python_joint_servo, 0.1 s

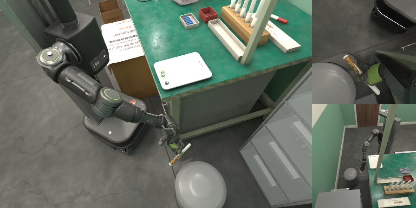R joints 70 8 51 45 -96 -39 -108, 572 -99 401, 77 -26 -58, -56 18 -81, 11, tips 16 35 114, 25 63 113, 6 61 114, -11 57 112, -28 59 99. Torso joints 529. Camera 688 -378 1315, -35 45 -82, 87 49 -10
arm.servo_j([1.220, 0.146, 0.898, 0.778, -1.683, -0.689, -1.885])
arm.gripper.move(0.011)
arm.move_thumb(0.016, 0.035, 0.114)
arm.move_index(0.025, 0.063, 0.113)
arm.move_middle(0.006, 0.061, 0.114)
arm.move_ring(-0.011, 0.057, 0.112)
arm.move_little(-0.028, 0.059, 0.099)
torso.move(0.529)

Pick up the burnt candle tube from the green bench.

arm.servo_j([1.228, 0.158, 0.909, 0.800, -1.698, -0.697, -1.877])
arm.gripper.move(0.000)
arm.move_thumb(0.019, 0.054, 0.107)
arm.move_index(0.024, 0.055, 0.111)
arm.move_middle(0.006, 0.056, 0.112)
arm.move_ring(-0.011, 0.054, 0.111)
torso.move(0.514)
